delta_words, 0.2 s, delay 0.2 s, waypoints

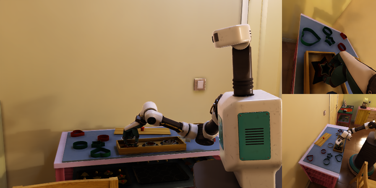R -53 496 1390, 0 100 0, -90 0 44, 22, tips 15 21 124, 15 72 125, 6 44 66, -10 41 59, -21 40 54. Base. Camera 532, 0 16 99, 100 0 0

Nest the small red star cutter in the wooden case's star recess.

R up 15 tipaway 0 open 17t500488500i500512500m500500504r500499502l500499503 B500500500
